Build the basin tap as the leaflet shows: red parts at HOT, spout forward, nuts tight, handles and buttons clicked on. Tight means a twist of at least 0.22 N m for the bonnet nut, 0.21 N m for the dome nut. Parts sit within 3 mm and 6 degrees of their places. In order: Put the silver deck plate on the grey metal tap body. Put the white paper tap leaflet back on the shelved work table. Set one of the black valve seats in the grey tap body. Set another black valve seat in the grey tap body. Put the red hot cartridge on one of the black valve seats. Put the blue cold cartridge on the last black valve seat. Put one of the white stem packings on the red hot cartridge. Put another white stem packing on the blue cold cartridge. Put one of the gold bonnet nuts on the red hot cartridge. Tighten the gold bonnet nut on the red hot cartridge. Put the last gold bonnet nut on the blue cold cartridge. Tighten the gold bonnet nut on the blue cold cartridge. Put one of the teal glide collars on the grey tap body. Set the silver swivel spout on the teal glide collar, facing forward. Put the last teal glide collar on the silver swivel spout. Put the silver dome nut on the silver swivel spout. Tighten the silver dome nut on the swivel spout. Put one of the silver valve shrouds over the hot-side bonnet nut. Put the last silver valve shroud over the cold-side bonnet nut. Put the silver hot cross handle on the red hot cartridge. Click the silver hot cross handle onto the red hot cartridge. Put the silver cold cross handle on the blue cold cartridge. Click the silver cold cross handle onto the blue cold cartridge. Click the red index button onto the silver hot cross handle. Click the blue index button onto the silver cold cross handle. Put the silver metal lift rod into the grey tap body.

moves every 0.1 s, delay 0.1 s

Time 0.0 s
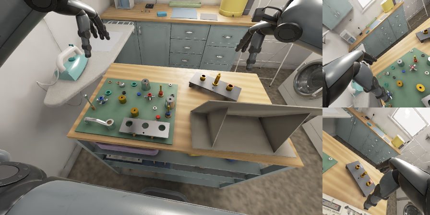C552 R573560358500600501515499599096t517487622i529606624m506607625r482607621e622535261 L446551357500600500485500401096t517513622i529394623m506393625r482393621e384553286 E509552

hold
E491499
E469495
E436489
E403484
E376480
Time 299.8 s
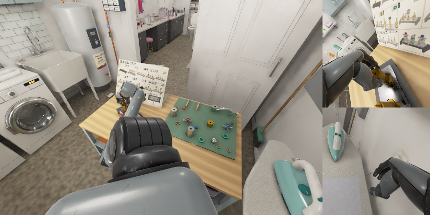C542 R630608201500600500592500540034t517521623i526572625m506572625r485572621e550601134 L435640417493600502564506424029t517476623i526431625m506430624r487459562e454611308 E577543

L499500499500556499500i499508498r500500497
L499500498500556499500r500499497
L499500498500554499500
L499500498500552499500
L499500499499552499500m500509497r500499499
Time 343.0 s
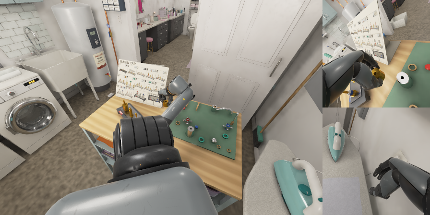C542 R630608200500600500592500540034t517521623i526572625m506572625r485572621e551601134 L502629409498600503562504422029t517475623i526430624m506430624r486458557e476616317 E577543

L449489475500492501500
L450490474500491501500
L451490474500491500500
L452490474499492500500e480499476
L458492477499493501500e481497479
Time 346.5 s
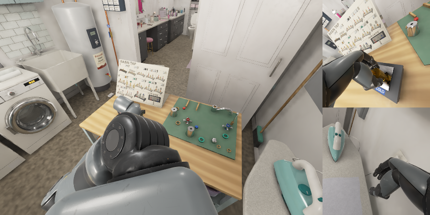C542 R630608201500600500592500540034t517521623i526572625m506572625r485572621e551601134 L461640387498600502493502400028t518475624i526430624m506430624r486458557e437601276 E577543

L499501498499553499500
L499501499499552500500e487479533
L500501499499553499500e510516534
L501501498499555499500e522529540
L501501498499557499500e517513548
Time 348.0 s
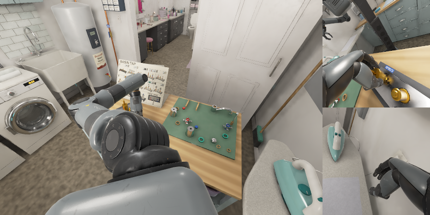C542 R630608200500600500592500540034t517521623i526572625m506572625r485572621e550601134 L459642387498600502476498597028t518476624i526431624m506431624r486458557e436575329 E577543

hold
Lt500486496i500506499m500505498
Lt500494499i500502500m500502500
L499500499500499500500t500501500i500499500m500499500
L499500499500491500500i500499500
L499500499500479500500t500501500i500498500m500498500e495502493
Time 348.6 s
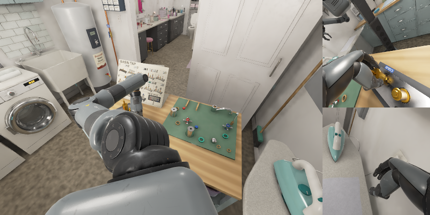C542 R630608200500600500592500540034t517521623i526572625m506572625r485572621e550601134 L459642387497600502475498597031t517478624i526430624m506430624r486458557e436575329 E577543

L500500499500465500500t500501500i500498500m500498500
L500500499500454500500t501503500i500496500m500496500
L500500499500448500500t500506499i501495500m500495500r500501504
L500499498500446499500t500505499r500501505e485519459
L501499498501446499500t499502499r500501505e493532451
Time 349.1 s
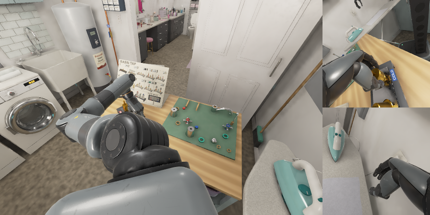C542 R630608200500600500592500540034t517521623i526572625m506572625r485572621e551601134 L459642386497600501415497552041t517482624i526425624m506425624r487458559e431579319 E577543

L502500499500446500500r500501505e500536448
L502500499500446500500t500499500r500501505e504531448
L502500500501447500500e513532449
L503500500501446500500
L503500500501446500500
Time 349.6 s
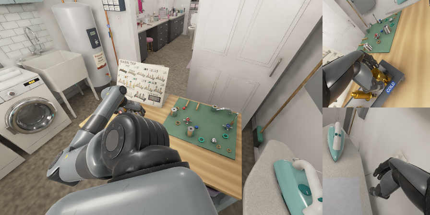C542 R630608200500600500592500540034t517521623i526572625m506572625r485572621e551601134 L460642386497600500407498464043t517483623i526424624m506423624r487460566e432596293 E577543

L502500500501446500500
L502500501501447500500
L502500502501446500500e534527481
L502499502500446501500e522517492
L501499502500446501500e513510504
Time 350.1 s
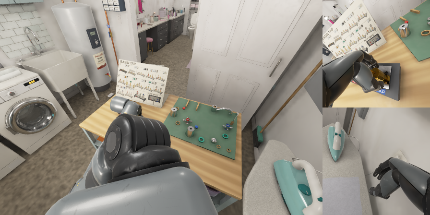C542 R630608201500600500592500540034t517521623i526572625m506572625r485572621e550601134 L460641387500600501491501400042t517483623i526424624m506423624r487460566e445608275 E577543

L500499502501446502500e519515514
L500500502501446502500
L501499503500447501500
L501499502500453501500
L501499501500463501500
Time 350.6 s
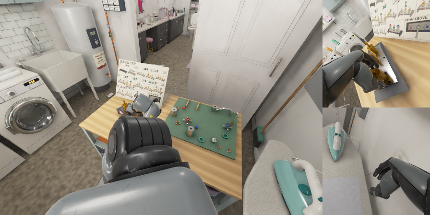C542 R630608200500600500592500540034t517521623i526572625m506572625r485572621e551601134 L460640388500600504578502438042t517483623i526424624m506423624r487460566e459618284 E577543

L500499500499477501500e516504520
L499499500499491501500
hold
hold
hold
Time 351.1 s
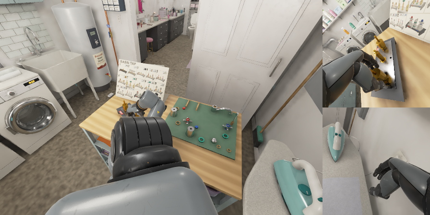C542 R630608200500600500592500540034t517521623i526572625m506572625r485572621e551601134 L459640388498600504592503462042t517483623i526424624m506423624r487460566e467621292 E577543

L501500501500499500500t500496500i500504500m500504500
hold
Li500504500m500504500
Lt500497500i500504500m500504500
L500500499500499500500t500497500i500504500m500504500
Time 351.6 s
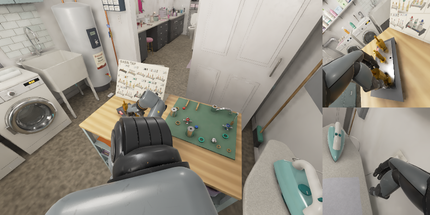C542 R630608200500600500592500540034t517521623i526572625m506572625r485572621e551601134 L460640388498600504593503463035t517479623i526428624m506427624r487460566e467621292 E577543

Li500504500m500499500
L500500500500500500500t500497500i500499500m500499500
L500500500500501500500t500501500i500501500m500501500
L500500500500503500500t500495499i500503499m500504499r500500499
L500500499500513500500t501490498i499507499m500507498r500500497
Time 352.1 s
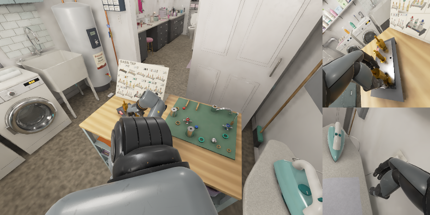C542 R630608200500600500592500540034t517521623i526572625m506572625r485572621e550601134 L459640388498600504593503463032t517478623i526429625m506428625r487460566e467621292 E577543

L500500499500526500500t501485497i499508498m500508498
L500500499500539500500r500500497
L500500498500549500500i499508498m500508498r500500497e459480468
L500500498500554500500
L500500498500554500500r500500497
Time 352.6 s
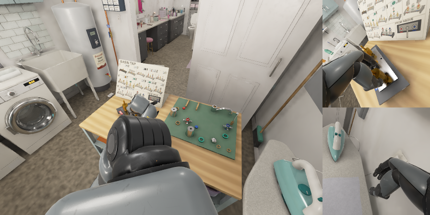C542 R630608201500600500592500540034t517521623i526572625m506572625r485572621e550601134 L460640387498600503551503414029t518475623i526431624m506429624r487460562e455616281 E577543

L500500498500554499500r500500497e452460487
L500500498500555499500
L499500498500554499500r500499497
L499500498500553499500e461450523
L498501498499553499500e477467531
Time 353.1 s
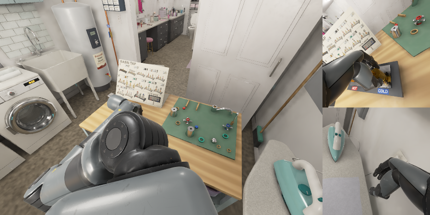C542 R630608200500600500592500540034t517521623i526572625m506572625r485572621e551601134 L461641387498600502454501411029t517475623i526431624m506429624r487459558e430594278 E577543

L499501498499552499500r500499499e500499534
L500501499499553499500e518524537
L500501499499554499500e519520544
L500501499499555499500
L500501499499555500500
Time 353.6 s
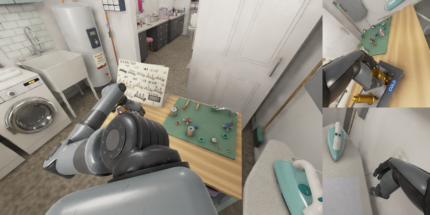C542 R630608200500600500592500540034t517521623i526572625m506572625r485572621e551601134 L460642386498600502401498489028t517476623i525431624m506430624r487458557e429592296 E577543

L500500500499555500500
L499500500499554501500e510479546
L500500500499554501500
L500500501499553501500e512475537
L500500501500544500500e508476528
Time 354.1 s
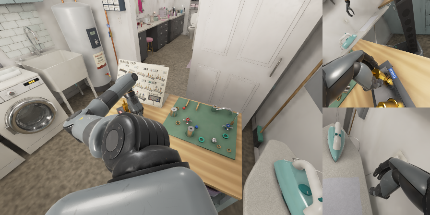C542 R630607200500600500592500540034t517521623i526572625m506572625r485572621e551601134 L459642386497600502432497573029t517477623i525432624m506431624r487458557e434583321 E577543

L500500501500533500500t500484496i500506499m500506498r500499500e505479519
L500499500500519500500
hold
hold
hold
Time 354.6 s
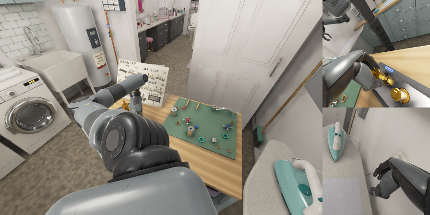C542 R630608200500600500592500540034t517521623i526572625m506572625r485572621e551601134 L459642387498600501477498597029t517476623i525432624m506430624r486457556e436574329 E577543

Lt501488498i500505499m500505499
L501500500500498500500t500495499i500502499m500502499
L500500499500488500500t500501500i500499500m500499500
L500500499500475500500t500501500i500499500m500499500
L500500499500461500500t500502500i500498500m500498500e489506482
L500500499500452500500t500502500i500497500m500498500
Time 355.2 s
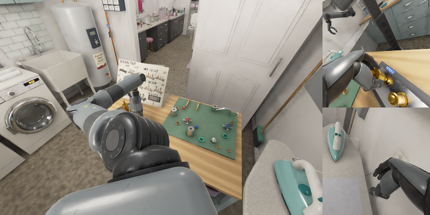C542 R630608200500600500592500540034t517521623i526572625m506572625r485572621e551601134 L459642387497600501459498591032t517478623i526431624m506429624r486457556e435576327 E577543

L500500498500448500500t501504500i501494500m500495500r500501501
L500500498500446500500r500501505e488527455
L501499498500446500500t500503500r500503507e496538448
L502500498501446499500r500502507e504540447
L502501499501446500500r500501505e510535447
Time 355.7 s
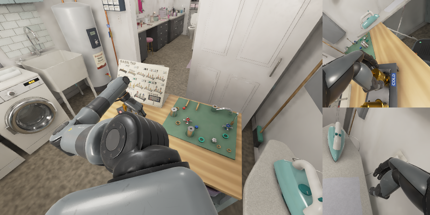C542 R630608200500600500592500540034t517521623i526572625m506572625r485572621e551601134 L460642386497600500404497528041t517482623i526425624m506424625r487458559e429586308 E577543

L502501500500446500500r500500503
L502500500500446500500r500500502e514523453
L502500500501447500500e516520458
L502500500501447500500
L503500501501447501500
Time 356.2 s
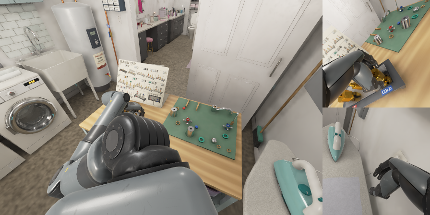C542 R630608200500600500592500540034t517521623i526572625m506572625r485572621e551601134 L460641386499600500433499426043t517483623i526424624m506424625r487460566e436601282 E577543

L502500502500446501500e531524484
L501499502500446501500e520514495
L500500502501446502500e524517506
L500500502501446502500
L501500502500446501500
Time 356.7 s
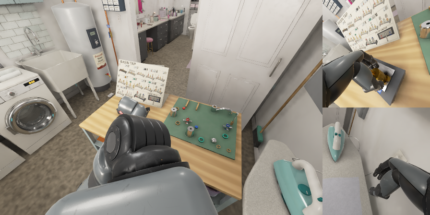C542 R630608201500600500592500540034t517521623i526572625m506572625r485572621e551601134 L460641387500600502526502404043t517483623i526424624m506424625r487460566e449612276 E577543

L501500502500448501500
L501500502499456502500
L500499501499467502500
L499499501499482501500e511503517
L499500500499494501500
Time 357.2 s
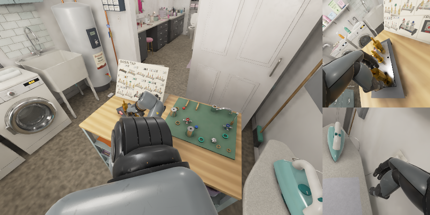C542 R630608200500600500592500540034t517521623i526572625m506572625r485572621e550601134 L460641387499600504590503457043t517483623i526424624m506424625r487460566e470622290 E577543

hold
hold
L501500500500500500500t500497500i500502500m500503500
Lt500495500i500504500m500505500
L500500500500499500500i500504500
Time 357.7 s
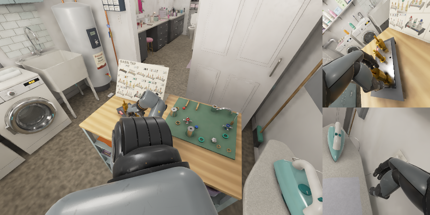C542 R630608201500600500592500540034t517521623i526572625m506572625r485572621e551601134 L460640388498600503592503462042t517483623i526424624m506424625r487460566e470622292 E577543

Lt500496500i500504500m500505500
Lt500496500i500504500m500499500
Li500504500m500499500
Lt500499500i500499500
Lt500496499i500502499m500504499
Lt501491498i500505499m500507498r500500497
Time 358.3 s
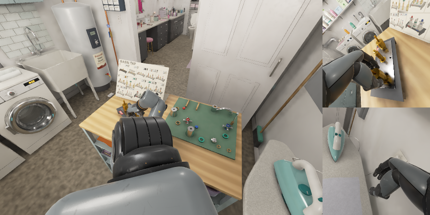C542 R630608200500600500592500540034t517521623i526572625m506572625r485572621e551601134 L460640388498600503593503463033t517477624i526429625m506427625r487460566e471622292 E577543

L500500500500503500500t501493498
L500500500500513500500t501492498i500506499r500500497
L500500499500525500500t501491498r500500497
L500500499500539500500t500490498m500505499r500500497e468488471
L500500499500549500500t500489498i500506499m500506499
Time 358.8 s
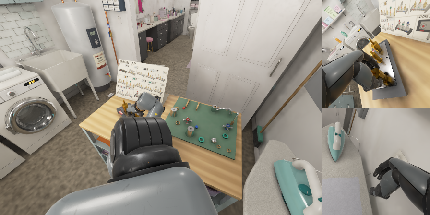C542 R630608200500600500592500540034t517521623i526572625m506572625r485572621e551601134 L460641388498600503580503439030t517476623i526430624m506429624r487460562e466621288 E577543

L499499499500553499500t500488498r500500497
L499500499500554499500t501486497i499507499m500507498e452470477
L499500499500554499500r500499497
L499500499500555499500m500507498
L499500499500555499500t500486497
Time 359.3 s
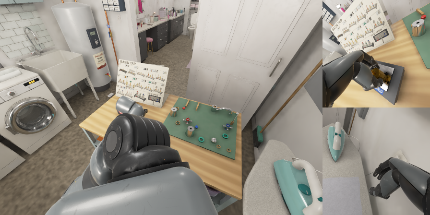C542 R630608201500600500592500540034t517521623i526572625m506572625r485572621e551601134 L460641387498600502492501400029t517475623i526430625m506429624r487459558e443607276 E577543

L499500499500554499500r500499499
L499500499500552499500e480475529
L499501499499551499500e505507533
L500501499499553499500e512513541
L500501500499555499500
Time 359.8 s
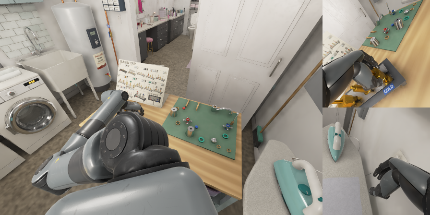C542 R630608201500600500592500540034t517521623i526572625m506572625r485572621e551601134 L460642386497600502413498451029t516475623i526430625m506429625r487458557e428592287 E577543

L500501500499555500500
L500500500499554500500
L500500501499554500500
L500500501499554500500e511479546
L500500501499554501500
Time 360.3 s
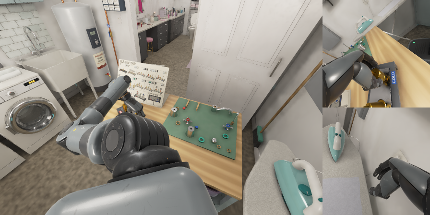C542 R630608200500600500592500540034t517521623i526572625m506572625r485572621e551601134 L459642386498600502413497549029t516476623i526431625m506429625r487458557e432587312 E577543

L501500501500553501500e511475537
L501500501500544501500e508477527
L500500500499534501500
L500499500499520501500
hold
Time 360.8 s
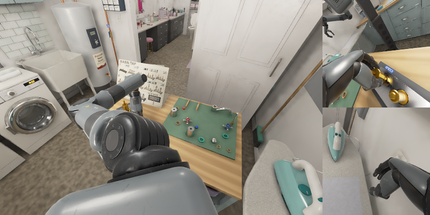C542 R630608200500600500592500540034t517521623i526572625m506572625r485572621e551601134 L459643387498600502471498596029t517476623i526431625m506430624r487458557e436576329 E577543

hold
hold
L501500499t501492498i500503499m500504499
L501500499500498500500t500499500i500501500m500501500
L501500499500488500500t500501500i500499500m500499500
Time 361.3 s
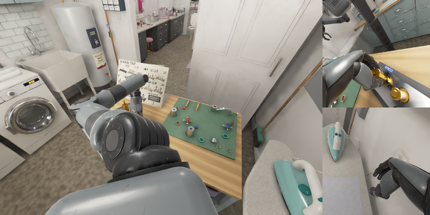C542 R630608200500600500592500540034t517521623i526572625m506572625r485572621e551601134 L459643387497600501476498597030t517477623i526431625m506430625r487458557e437576330 E577543

L500500499500475500500t500501500i500498500m500498500
L500500499501461500500t500501500i500497500m500497500
L499500499501451500500t500502500i500497500m500497500e483508472
L499499498500447500500t500505500i500495500m500496500r500501503
L500499498500446499500t500505500r500501505e486519457
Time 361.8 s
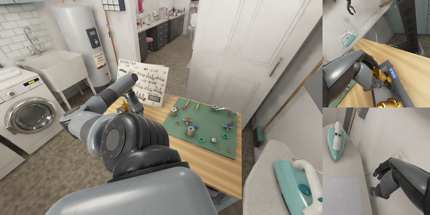C542 R630608200500600500592500540034t517521623i526572625m506572625r485572621e551601134 L459642387496600501423496564036t517479624i526427625m506426625r487458557e432579322 E577543

L502500499501446499500t500503500r500501507e496534450
L502500499501446500500m500499500r500501506e503537447
L502500499500446500500r500501505
L501500499500446500500
L501501499501446500500e510520452
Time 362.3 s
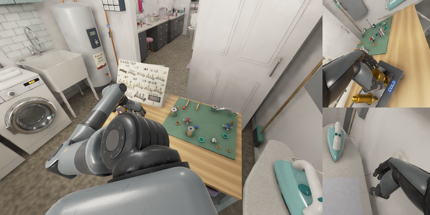C542 R630608200500600500592500540034t517521623i526572625m506572625r485572621e551601134 L460642386497600500403497478043t517483624i526424625m506424625r487460565e430593297 E577543

L502500500501446500500
L502499501501446500500
L503500501501447500500
L502500502501447501500e534528483
L501500502501446501500e526520495
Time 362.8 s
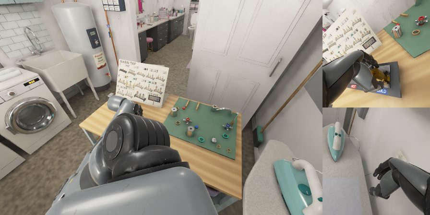C542 R630608201500600500592500540034t517521623i526572625m506572625r485572621e551601134 L461641386500600501476501403043t517483624i526424625m506424625r487460566e440605277 E577543

L500500502501445501500e521516506
L500499502500446502500
L500499502500446502500
L501500502500447501500
L501500502500456501500e534515532
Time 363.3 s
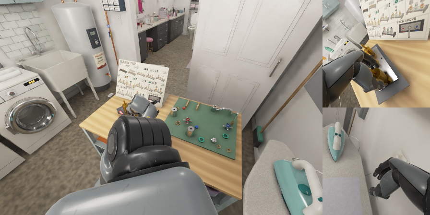C542 R630608201500600500592500540034t517521623i526572625m506572625r485572621e551601134 L460641387500600503570503428043t517483624i526424625m506424625r487460566e457617281 E577543

L500500501499467502500
L499499500499482502500
L500499500500494501500
hold
hold
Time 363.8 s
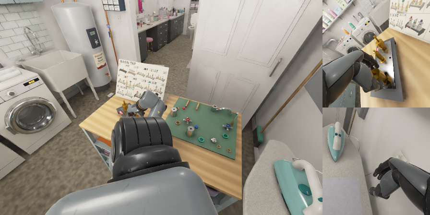C542 R630608200500600500592500540034t517521623i526572625m506572625r485572621e551601134 L460641388498600504592503462043t517483624i526424625m506424625r487460566e468621292 E577543

L500500500499500500500t500497500i500503500m500503500
L499500500499499500500t500494500i500505500m500505500
Lm500505500
Lt500495500i500505500m500505500
Lt500496500i500505500m500505500
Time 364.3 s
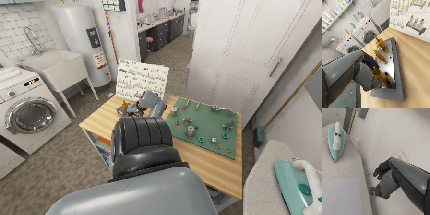C542 R630608200500600500592500540034t517521623i526572625m506572625r485572621e551601134 L459641388498600503593503463033t517478624i526428625m506428625r487460566e468621292 E577543

L501500500500499500500t500501500i500505500m500505500
Lt500496499i500502499m500502499
L501500500500500500500t501490498i500504499m500504498r500499498
L501500500500501500500t502483496i500506498m500506497r500500497
L501499500500503500500m500507497
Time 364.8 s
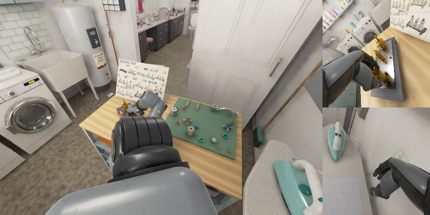C542 R630607200500600500592500540034t517521623i526572625m506572625r485572621e551601134 L459641388498600503593503463030t516477623i526430625m506430625r487460565e469621292 E577543

L500499500500513500500t502484496i499508498m500508497r500500497
L500500500500526500500r500500497
L500500499501540500500t501485497e467487470
L500500499500549499500m500508498r500500497
L500500499500553499500e456473471
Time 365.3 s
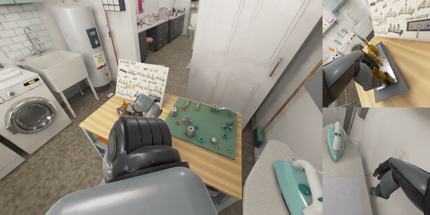C542 R630608200500600500592500540034t517521623i526572625m506572625r485572621e551601134 L460641388498600503573504432028t517476623i526431624m506430624r487460561e460618284 E577543

L500500499500554500500
L500500498500554500500r500499498
L500500498500554499500
L499500499500554499500
L499501499499554499500m500509497r500499499
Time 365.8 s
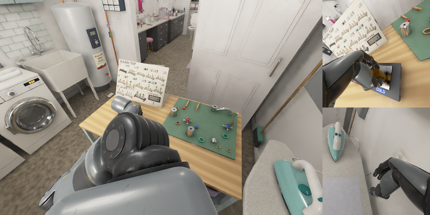C542 R630608200500600500592500540034t517521623i526572625m506572625r485572621e551601134 L461641387498600502472501404028t516475623i526431624m506430625r487459558e436600276 E577543

L499501498499552499500e476466531
L499501499499551499500e500500533
L500501499499553499500e518524537
L501501498499554499500e519520545
L501501499498555499500
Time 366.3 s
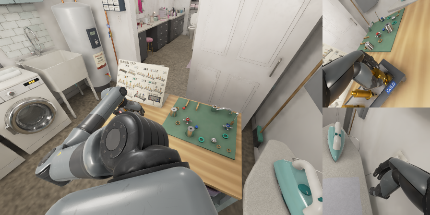C542 R630608200500600500592500540034t517521623i526572625m506572625r485572621e551601134 L460642386497600502405498469028t516476624i526431624m506430624r487458557e428591292 E577543

L500501499498555500500
L500501499499554500500e507479549
L500501499499554500500
L500500500499555501500e513480542
L500500500499553501500e511474537
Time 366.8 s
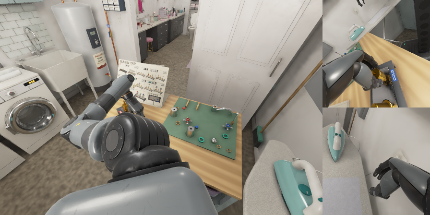C542 R630608200500600500592500540034t517521623i526572625m506572625r485572621e551601134 L460643387498600502424497565028t516477624i525432624m506431624r487458557e433585317 E577543

L499500500499545501500e508476528
L499500501499534501500e506476521
L499499500500519500500
L499500500500507500500
L500500500
